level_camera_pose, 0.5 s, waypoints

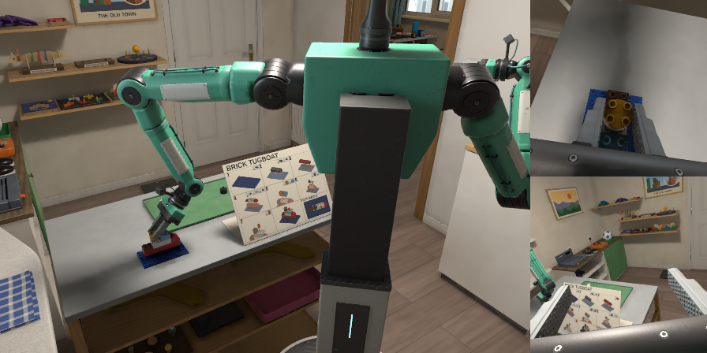R 616 304 1350, -86 7 50, 50 2 86, 110. L -389 804 1147, -61 70 -38, -52 1 85, 30. Base. Camera 1700, -1 46 89, 100 1 0
R654576588414507550550502586110 L403701537439570462448501585030 B500500500

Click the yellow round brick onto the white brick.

L404704537439570462447500585020
